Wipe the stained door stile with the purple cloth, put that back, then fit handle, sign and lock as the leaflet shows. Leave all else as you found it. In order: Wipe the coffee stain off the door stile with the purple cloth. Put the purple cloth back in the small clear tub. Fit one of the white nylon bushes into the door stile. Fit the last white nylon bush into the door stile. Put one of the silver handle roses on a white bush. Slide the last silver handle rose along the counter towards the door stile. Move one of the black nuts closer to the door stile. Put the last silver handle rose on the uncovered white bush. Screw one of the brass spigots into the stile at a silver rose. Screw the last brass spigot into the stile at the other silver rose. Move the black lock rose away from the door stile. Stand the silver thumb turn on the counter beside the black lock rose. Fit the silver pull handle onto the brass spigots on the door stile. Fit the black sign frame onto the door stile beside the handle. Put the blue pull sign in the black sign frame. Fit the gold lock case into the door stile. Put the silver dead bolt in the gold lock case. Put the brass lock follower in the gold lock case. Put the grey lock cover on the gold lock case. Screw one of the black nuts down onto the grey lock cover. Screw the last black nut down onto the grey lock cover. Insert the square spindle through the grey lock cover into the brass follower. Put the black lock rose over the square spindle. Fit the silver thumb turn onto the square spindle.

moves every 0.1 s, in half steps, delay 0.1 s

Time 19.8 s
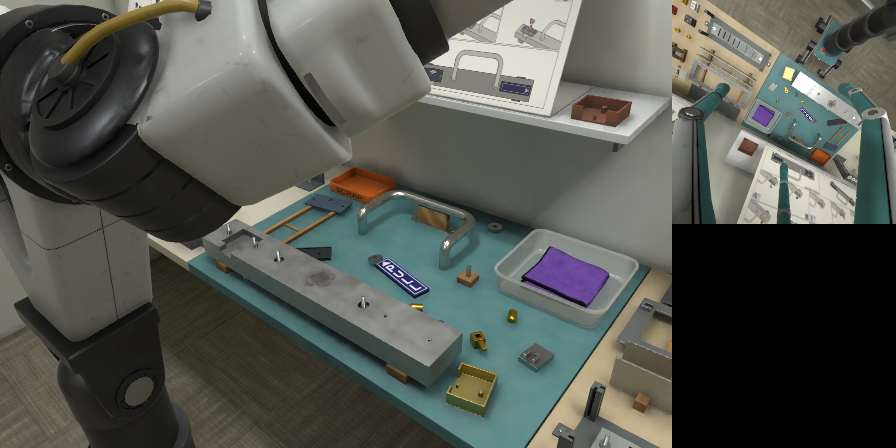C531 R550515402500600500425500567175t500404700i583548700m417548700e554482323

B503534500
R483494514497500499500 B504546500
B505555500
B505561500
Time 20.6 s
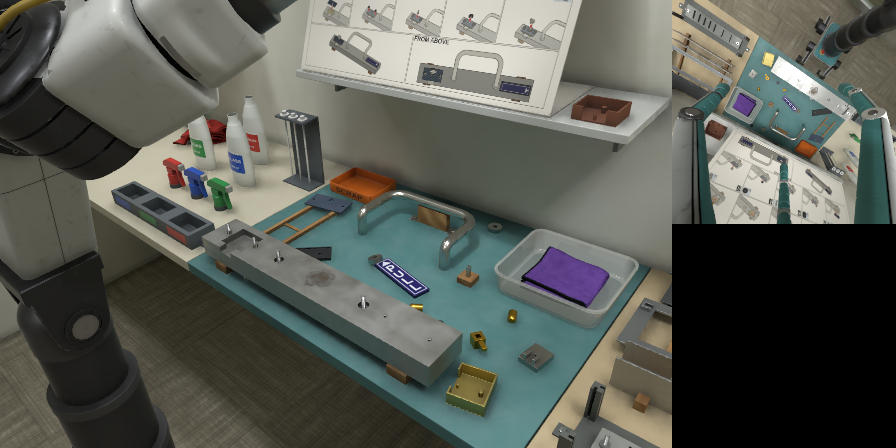C531 R519514434500600500425500567175t500404700i583548700m417548700e522481358

B505553500
B504545500
B503535500
B502523500
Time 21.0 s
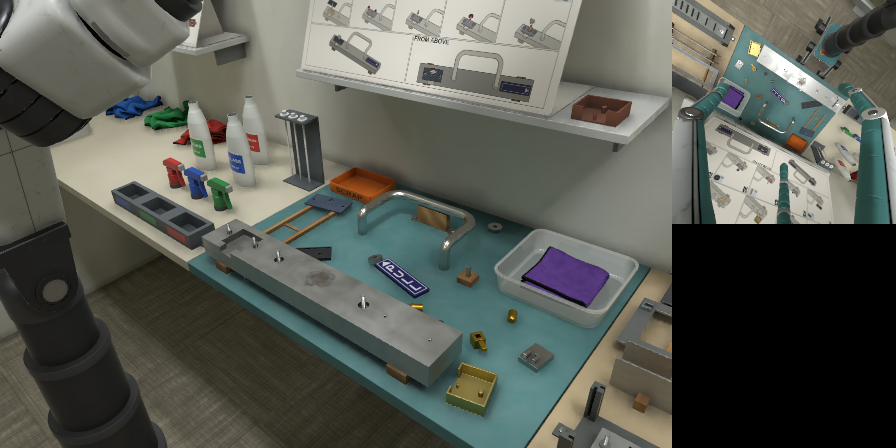C531 R505514450500600499425500567175t500404700i583548700m417548700e509482371

B501510500
hold
hold
hold
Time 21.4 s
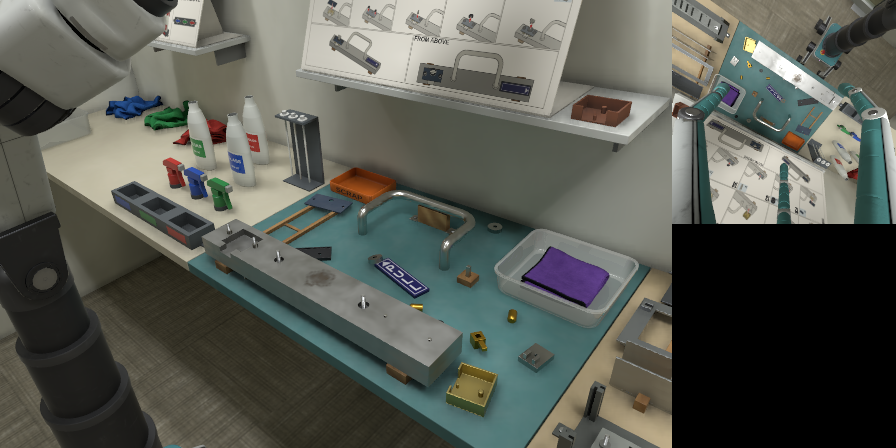C531 R503514452500600500425500567175t500404700i583548700m417548700e508483372

hold
hold
hold
hold
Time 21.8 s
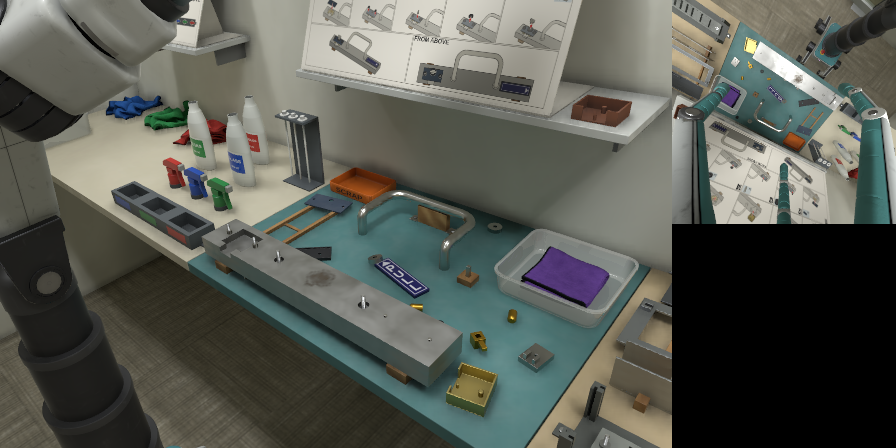C531 R504515451500600500426500567175t500404700i583548700m417548700e508482373

hold
hold
hold
R496498500
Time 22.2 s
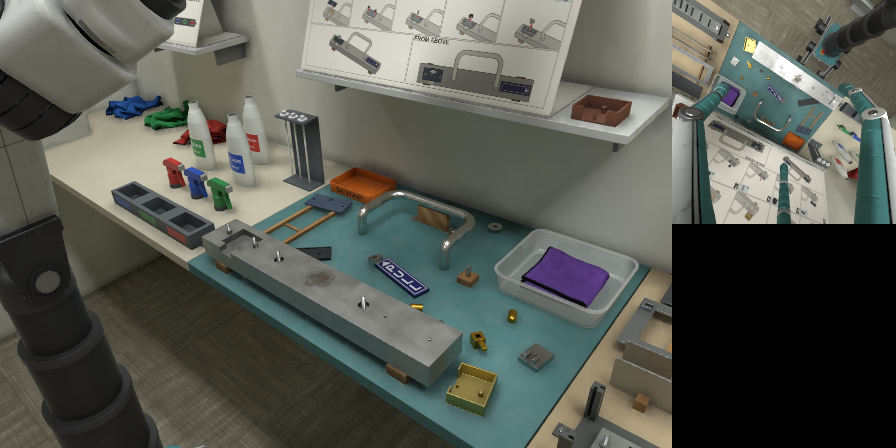C531 R503514452500600500425500567175t500404700i583548700m417548700e507482373

R493500504501498502500
R490506507502496504500
R486512512506490506500
R480520518507486510500e506512490
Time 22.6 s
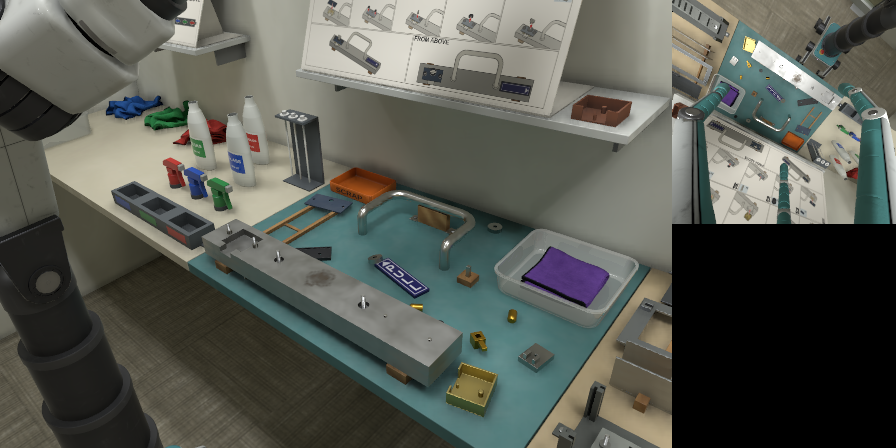C531 R502515452499600500425499566175t500404700i583548700m417548700e508483373

R472528524511482512500e507514487
R464534531513478516500e508516485
R457540537518474520500e510524485
R450544541521472523500e511528483
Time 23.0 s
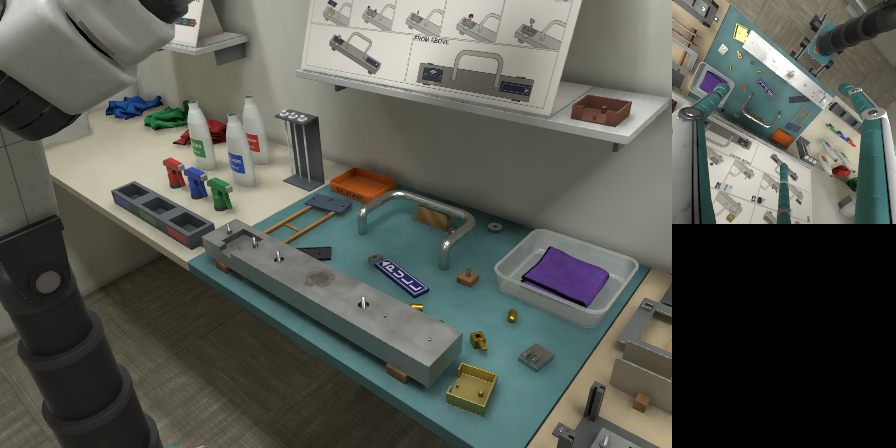C531 R499519456493600505419491559175t500404700i583548700m417548700e509484372

R443546545524470528500e513532482
R435546547528470530500e514536479
R427544549533470535500e514540476
R422542554536472537500e514542472
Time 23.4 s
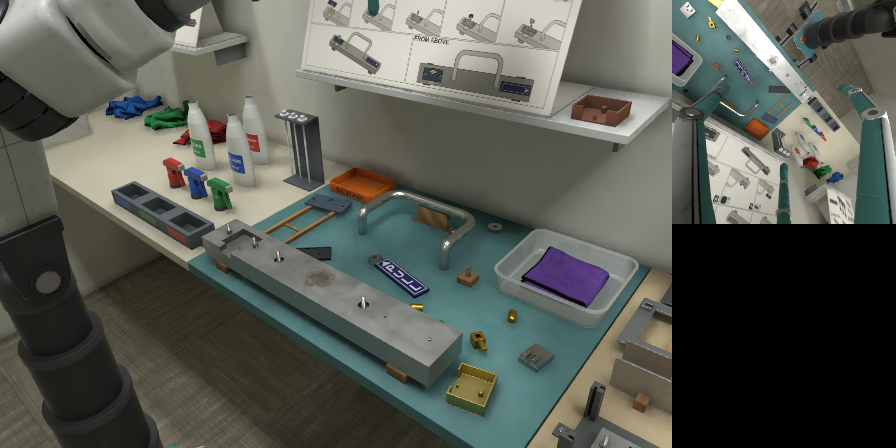C531 R488528465475595516413470540175t500404700i583548700m417548700e511489370

R419536556543474541500e515546469
R418530558545480541500e514548467
R421522559549486544500e512550464
R429518562550494546500e511552462
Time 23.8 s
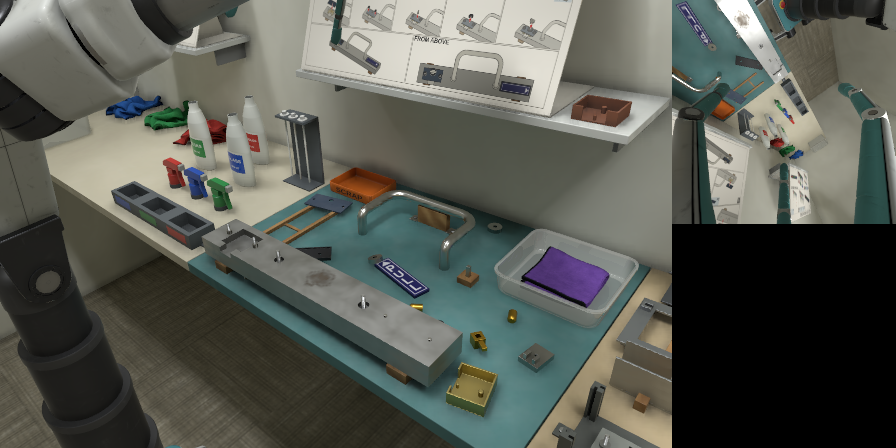C531 R475533474454584529417448520175t500404700i583548700m417548700e512494367

R442512561550502546500e510554460
R459512563549512544500e509556459
R481512565548524542500e507558458
R504518566544536540500e504558452
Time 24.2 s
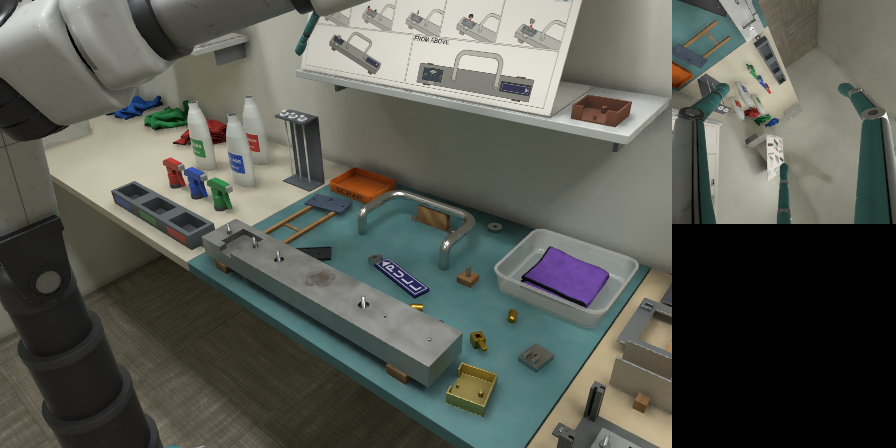C531 R463534487434556551435424500175t500404700i583548700m417548700e514503361

R530524563537546539500e501554452
R558536560527558538500e498552451
R583552553515566535500e497546452
R603576542499570532500e497544456
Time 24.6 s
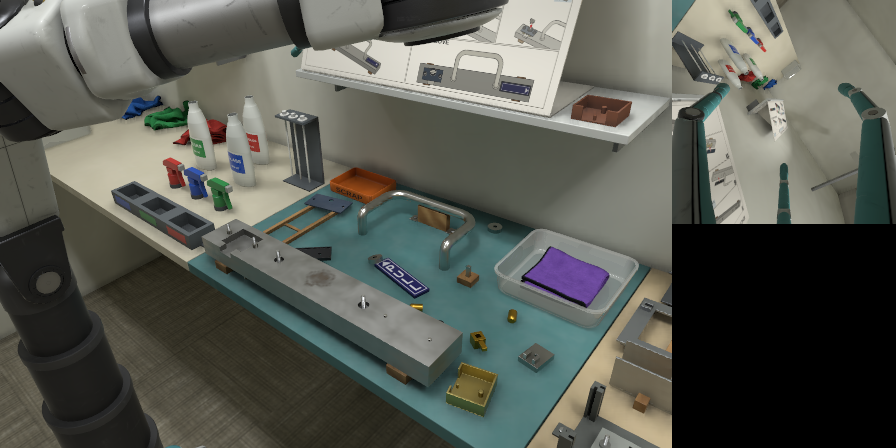C531 R469536499441529575453412497175t500404700i583548700m417548700e514511354

R610608522484572529500e495538457
R606642499469568526500e494534464
R588666477457562526500e494528469
R556666465451550527500e497518481
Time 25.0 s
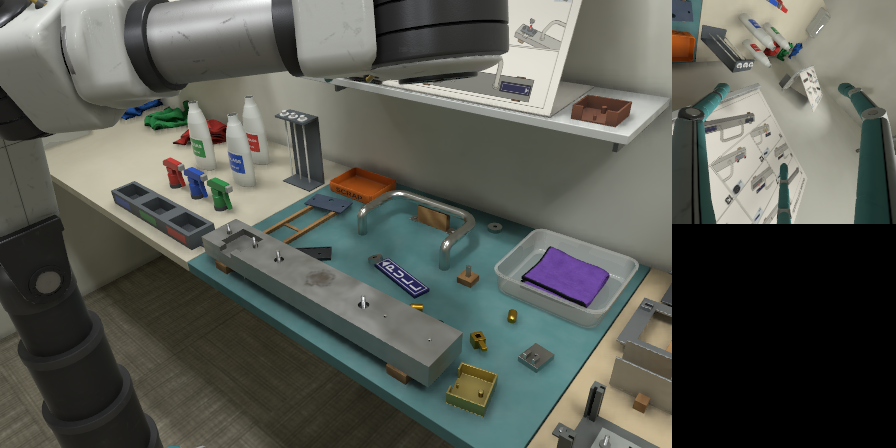C531 R489554504469529590472406521175t500404700i583548700m417548700e514516349

R516640466448538530500e500504500
R476608477450526534500e504490520
R444574489452518537500e508478539
R431554499453512535500e510470552
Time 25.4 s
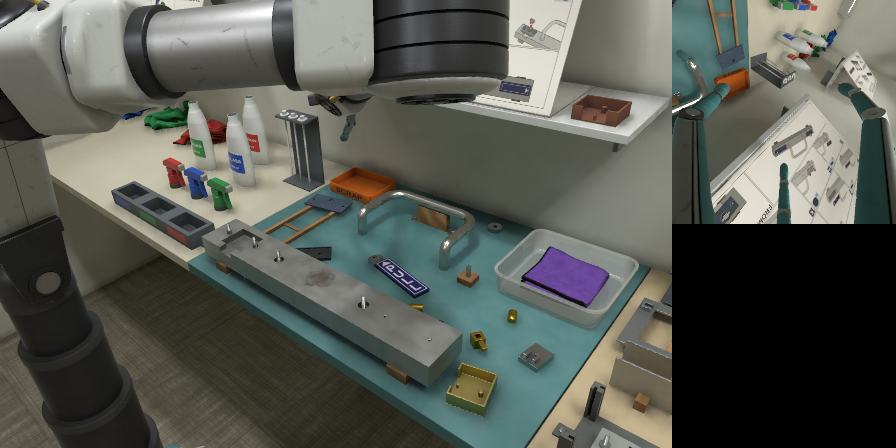C531 R494576499480547586493412546175t500404700i583548700m417548700e514517349

R436542499449510523500e510470560
R458538493447506506500e509478563
R485530485448502488500e507482555
R508522477451496477500e506494549
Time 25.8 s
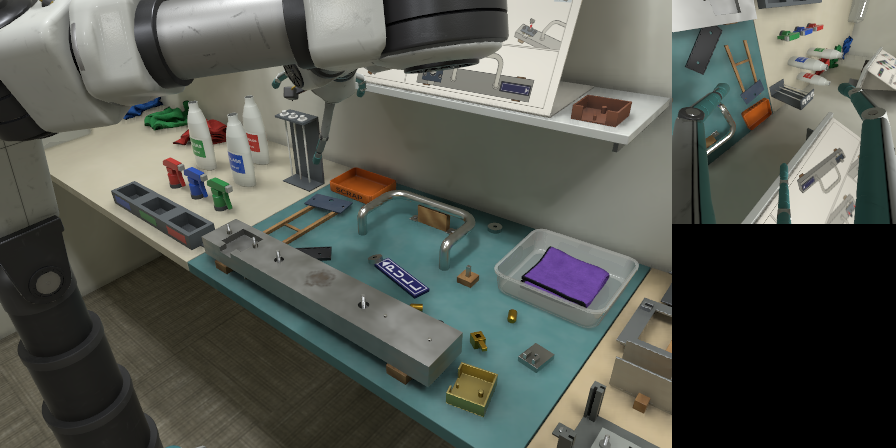C531 R485587497478568570509430571175t500404700i583548700m417548700e516513361

R520510471453494473500e505500543
R522502465456492474500e504504541
R517494461457492476500e504506537
R514488458459490479500e504508532
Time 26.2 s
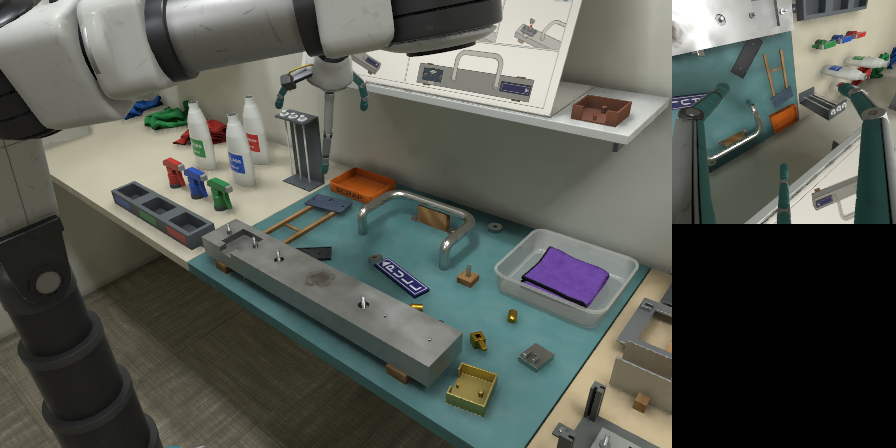C531 R489590491487586549498450587175t500404700i583548700m417548700e517513368

R510482456461488483500e503508530
R507478455462488484500e503508530
R505476454466486487500e501508531
R501474456468486488500e502510524
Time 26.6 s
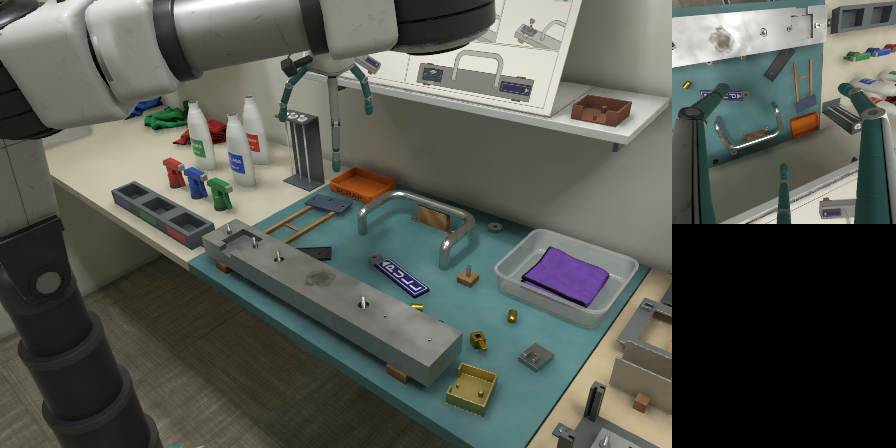C531 R491589484493595531489468594175t500404700i583548700m417548700e517514372

R499474457472486490500e501512522
R499474460473488492500e501506518
R500474463476490493500e501508518
R499476469478490494500e501508518
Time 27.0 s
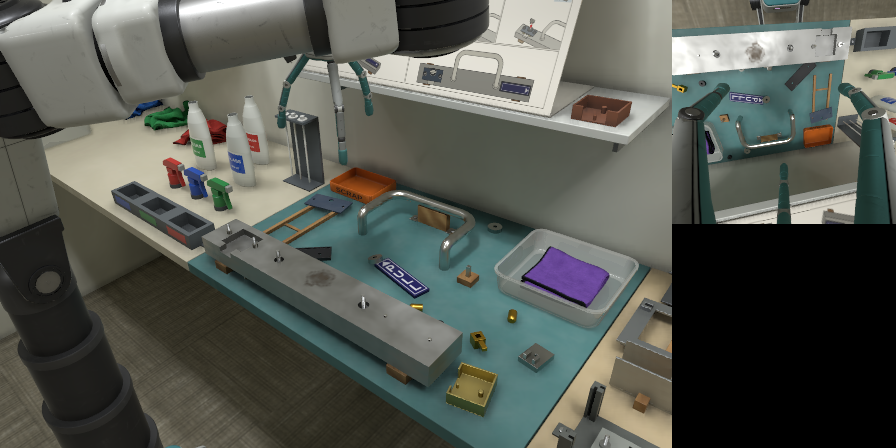C531 R492585474497599513479487597175t500404700i583548700m417548700e517515377

R498478471481490494500e500508513
R498480476485492497500e500506509
R497484481489494497500e500506504
R498488488492496498500
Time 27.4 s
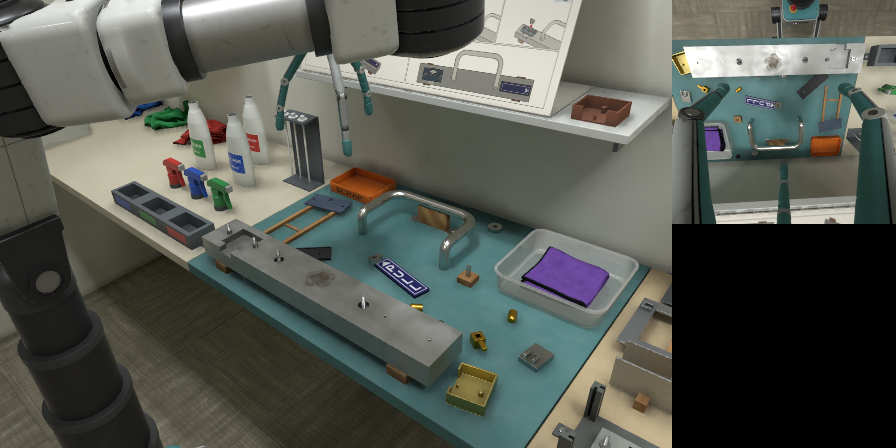C531 R493582470499600504474496597175t500404700i583548700m417548700e517516379

hold
R498494496
hold
hold
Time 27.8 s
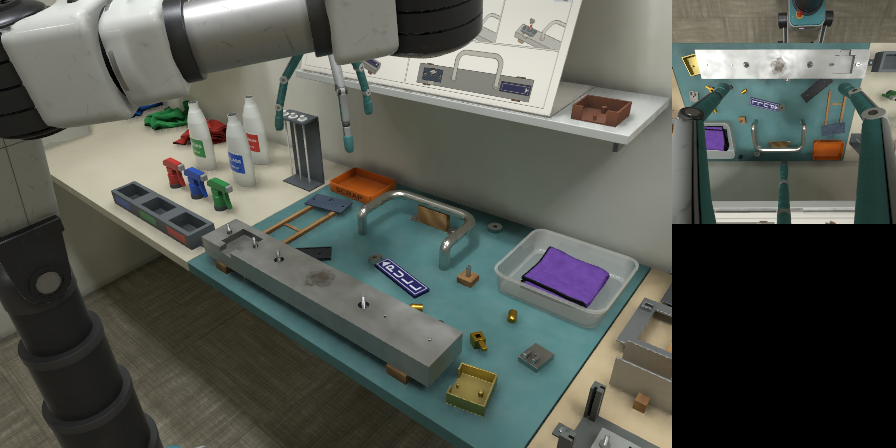C531 R493581468500600500472500596175t500404700i583548700m417548700e517516380

hold
hold
hold
R496498500
R492496502
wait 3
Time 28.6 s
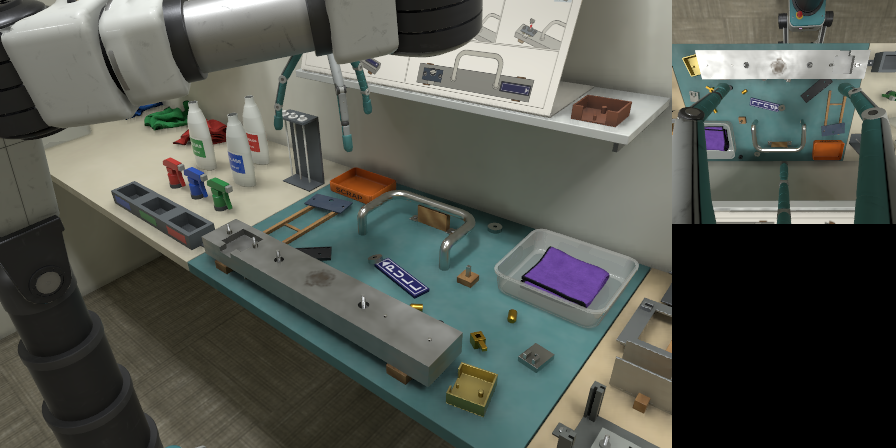C531 R492581468500600500472500596175t500404700i583548700m417548700e517516381

hold
R515508494502500499500t500503500i498499500m502499500
R538522491503500496500t500508500i493496500m507496500
R571540484508500493500t500512500i490494500m510494500
R597556481510500490500t500511500i490494500m510494500
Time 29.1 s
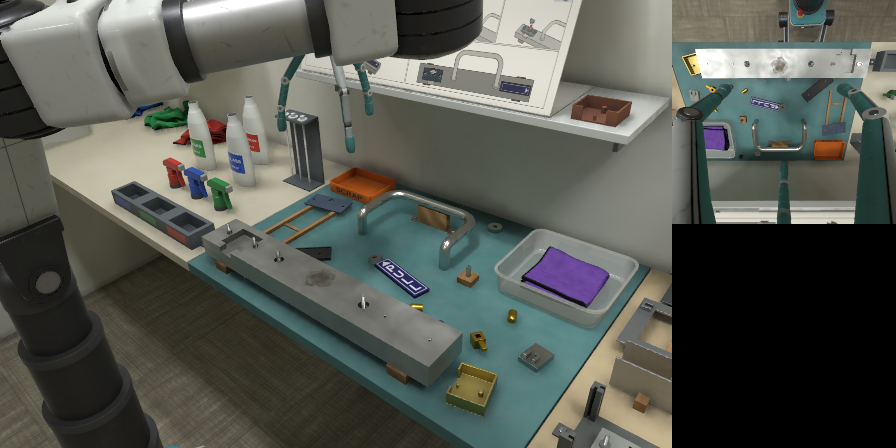C531 R496583467501600501472499596167t500410700i578545700m422545700e518518377

R616564478512500489500t500511500i490495500m510495500
R623570474511500487500t500511500i490495500m510495500
R625572475513500486500t500511500i491495500m509495500
R625572475513500486500t500511500i491494500m509494500e493530438
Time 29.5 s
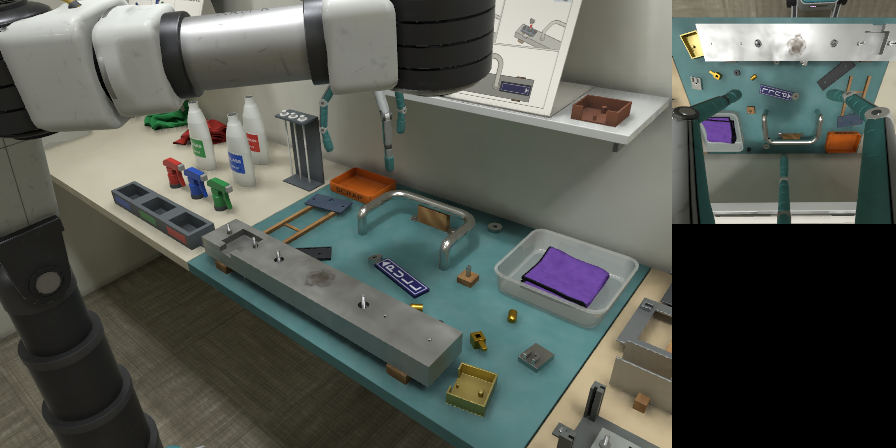C531 R513592465506600506472495596139t500424700i566538700m434538700e518523369

R625572475513500486500t500511500i491494500m509494500e493524445
R625570475513500486500t500511500i490494500m510494500
R625570475513500486500t500503500i496498500m504498500
R625570475513500486500t500516499i480488499m520488499
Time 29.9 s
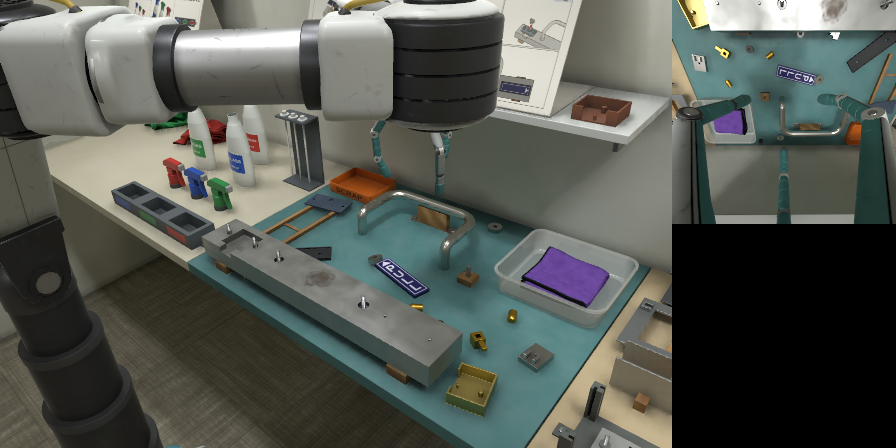C531 R534604461512598513472491595110t500439700i554531700m446531700e517528361

R627572474513500486500t500503500i497498500m503498500
R625572475515500485500t500512499i486492499m514492499
R625572475515500485500t500494500i507505500m493505500
R625572475515500485500t500495500i506504500m494504500
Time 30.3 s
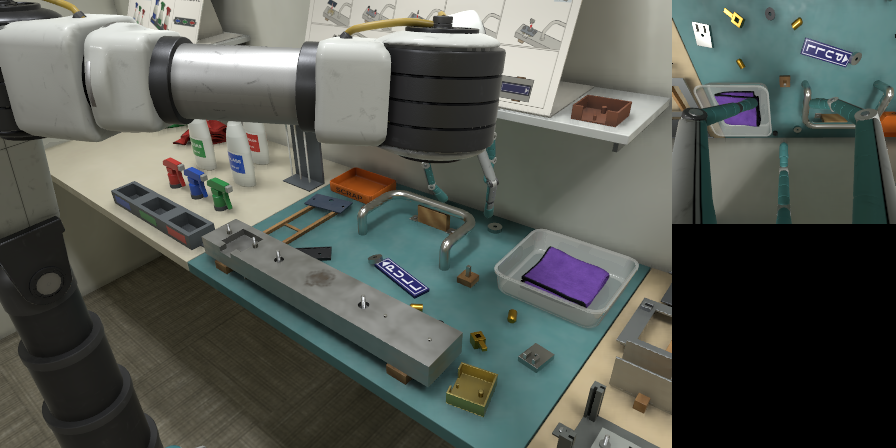C531 R559618457520596521471485594081t500451699i540523699m460523699e516534356

R626572477513500486500e499526510
R626572477513500486500
R626574484513500486500
R621576491511500487500
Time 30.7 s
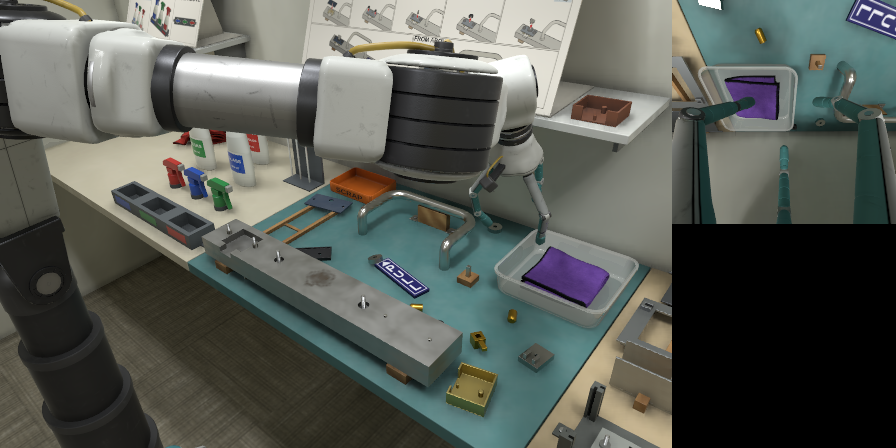C531 R578628455525593527469481593099t500444699i548528700m452528700e515537357

R604572503509500488500
R584562511507502492500
R557544512505502493500
R534526513
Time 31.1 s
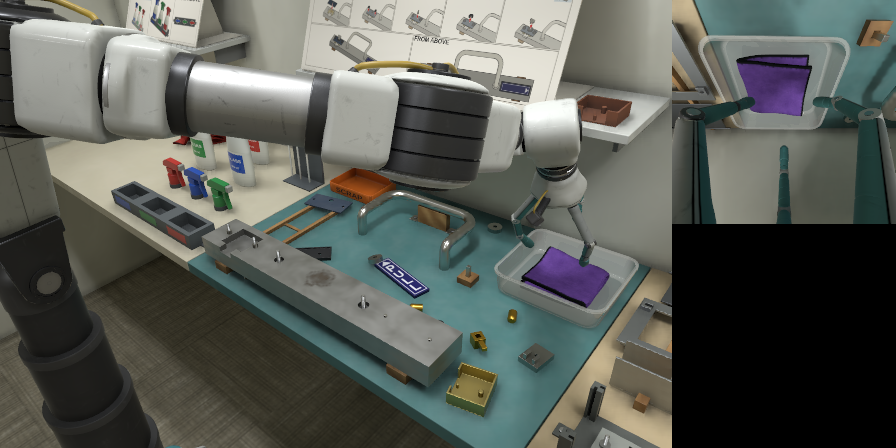C531 R598642454530590532468478592099t500444699i549528700m451528700e516546369

R515512508
hold
hold
hold
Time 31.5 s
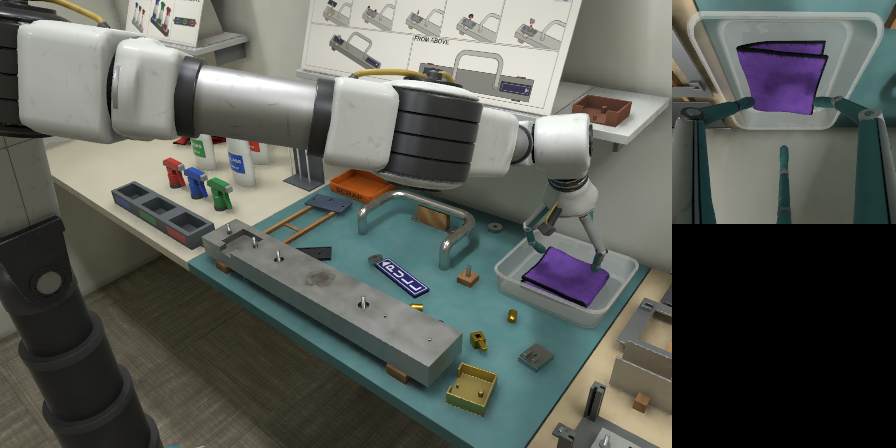C531 R602645456532589533468477592099t500444699i549528700m451528700e515547372

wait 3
R495496498
hold
R495494498
hold
hold
R496496500
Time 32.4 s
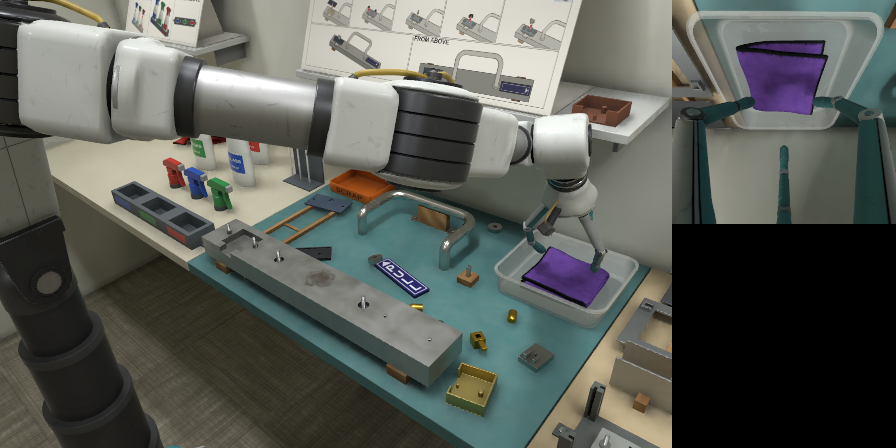C531 R602644456532589533468477592099t500444699i549528700m451528700e515547372

hold
R496504500
R496518502502500499500
R498534501
R498544501
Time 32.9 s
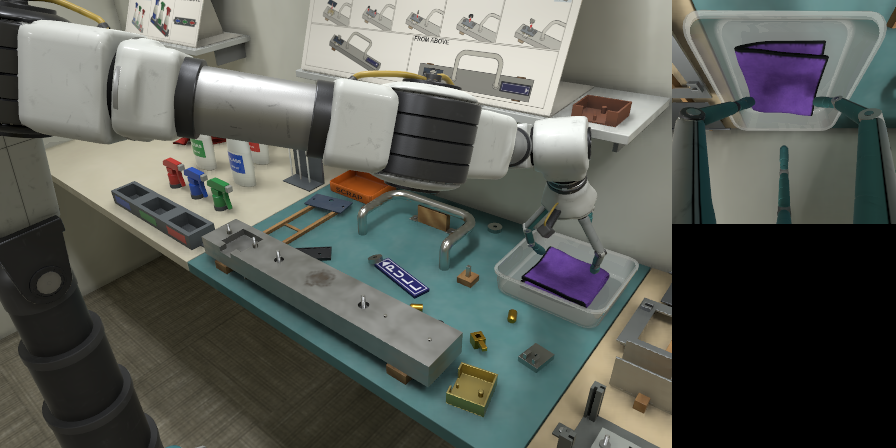C531 R602646456532589533468477592099t500444699i549528700m451528700e515548372

R498546501
R496540502
R496530500
hold
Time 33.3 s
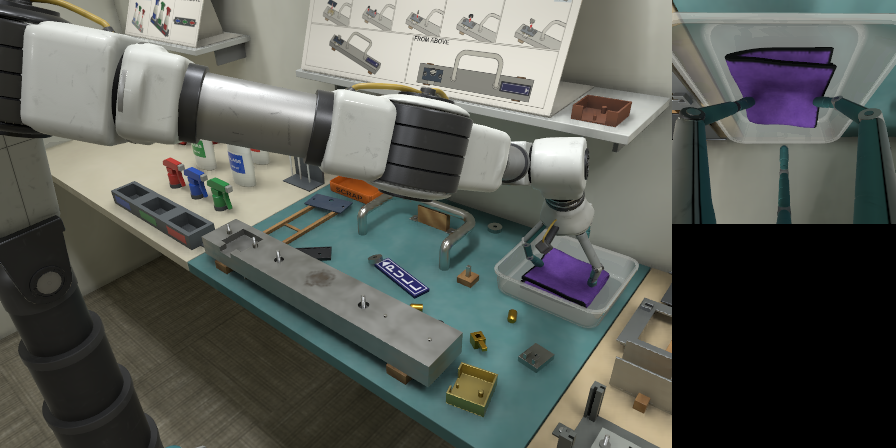C531 R603654456532588534468476592100t500444699i549528700m451528700e514552376

hold
hold
R495502498t500503500i498498500m502498500
R494502497t500508500i493495500m507496500
Rt500512500i490493500m510494500
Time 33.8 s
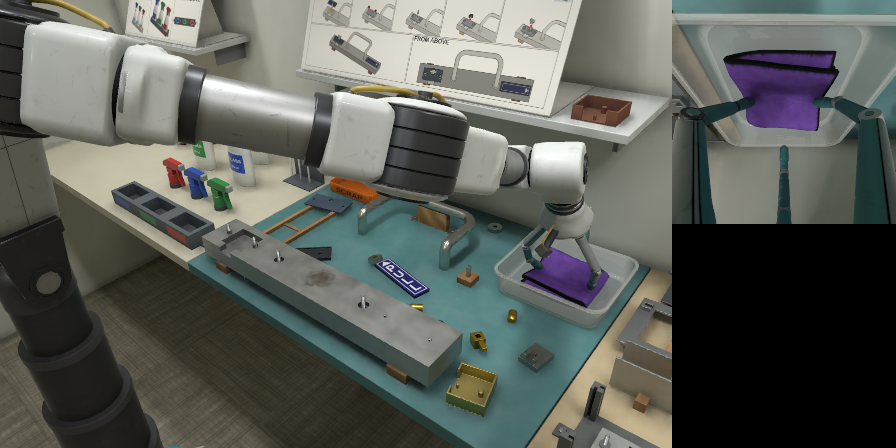C531 R603655456532588534468476592099t500444699i548528699m452528700e514553377

R493502495t500512500i490493500m510494500e500500504
Rt500512500i490493500m510494500
Rt500512500i490493500m510494500
R494500497t500512500i491493500m511494500
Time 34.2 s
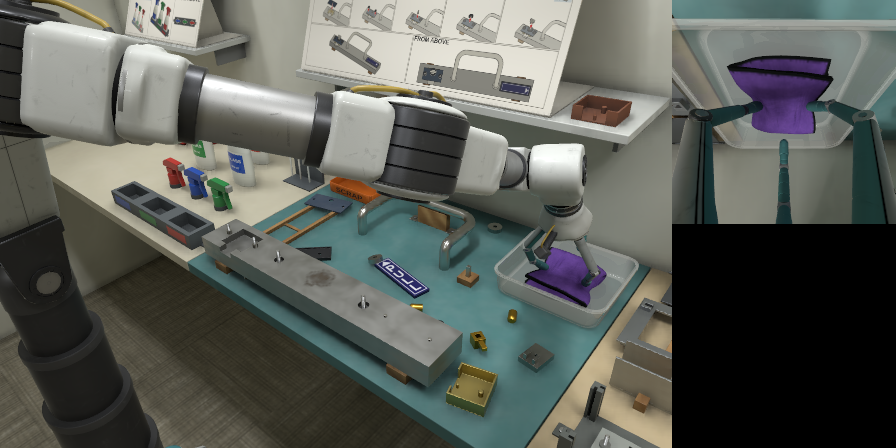C531 R602656456532588534468476592067t500461699i535522699m466520700e514553376

R494500497t500512500i491493500m511494500
R493500495t500512500i490493500m511494500
Rt500512500i490493500m511494500
R494498497t500513500i490492500m511494500
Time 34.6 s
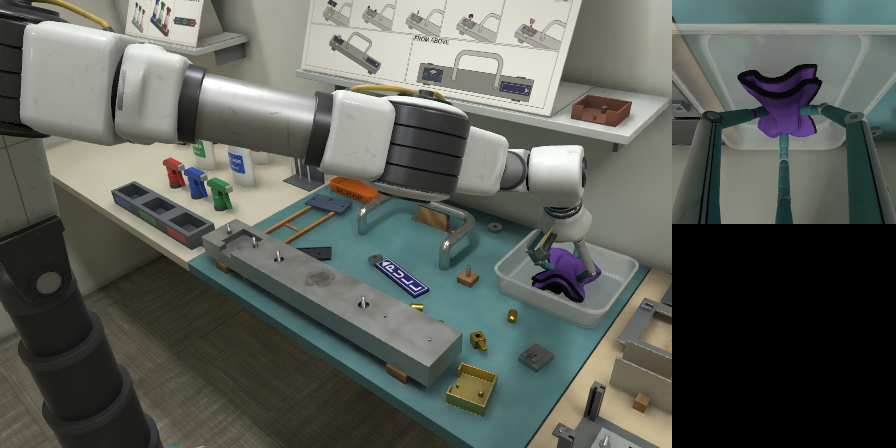C531 R602656455532588534468476592044t500473700i526517700m477513700e514553376

R494498497t500514499i490491499m512493499
R492500498t500510497i489491497m511493496
R492500498t500523491i471480488m528483487
R492500498t500535484i457472478m542475477
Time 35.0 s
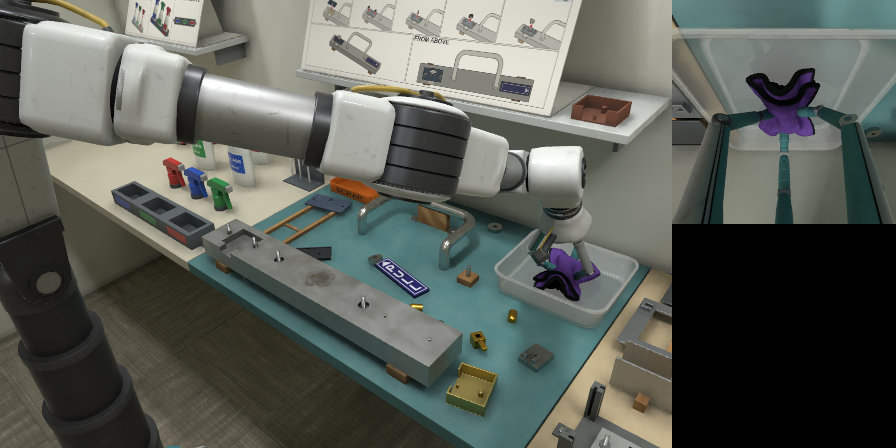C531 R601656455532588534468476592031t500481701i522516701m484510701e514553375

R494500497t500536484i455471476m542476476
R493500495i458471478m538478478
R493502495
Rt500533486
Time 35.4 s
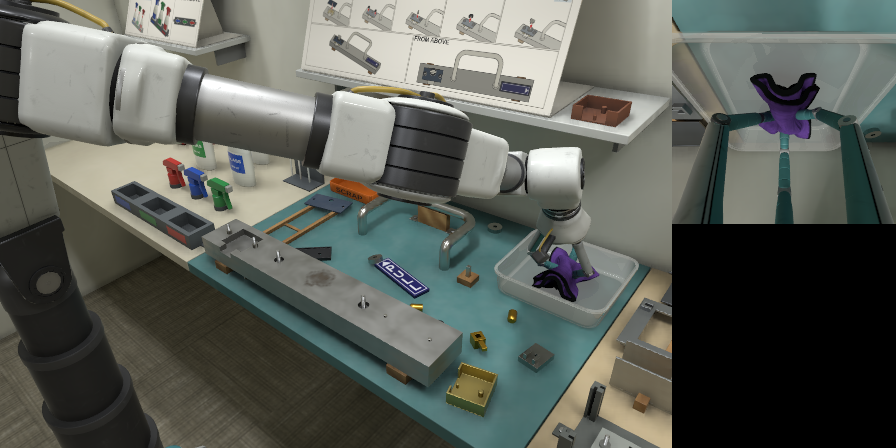C531 R601657454533588534468476592019t500485698i517515699m491506698e514553374

R492502498
R491502496
hold
R493502495
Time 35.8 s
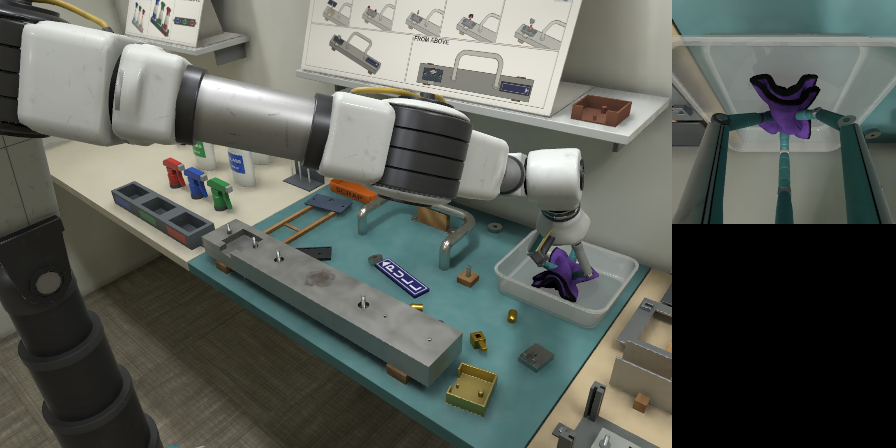C531 R601657454533588534468476592019t500485698i517515699m491506698e514553374

R493502495
R493504495500500500500
hold
R491504496
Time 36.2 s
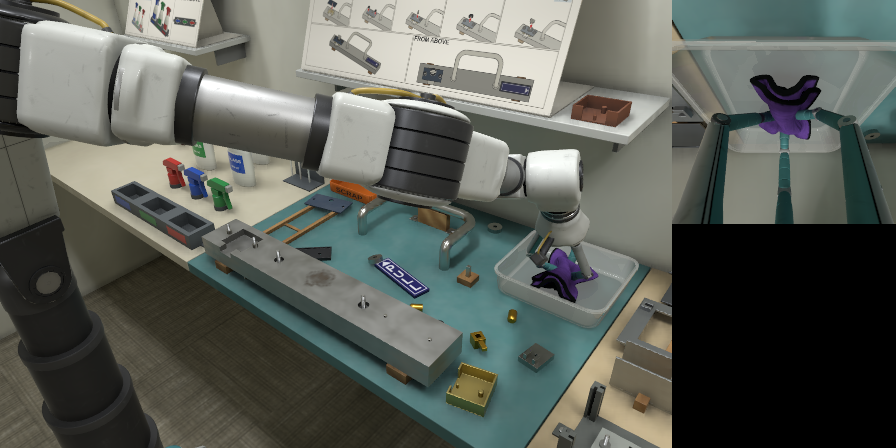C531 R600657454533588534468476592019t500485698i517515699m491506698e514553373

hold
hold
R494502497
hold
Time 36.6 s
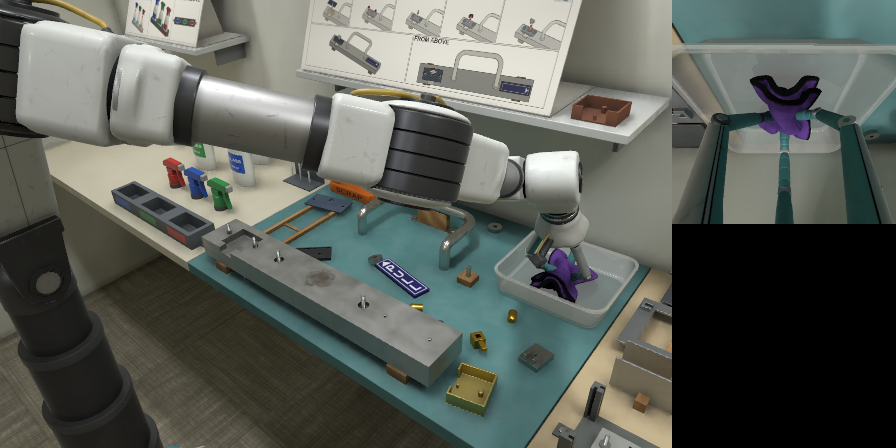C531 R600657453533588535468476592019t500485698i517515699m491506698e514553372

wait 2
R490484494
R485464490
R482438485
R479418482
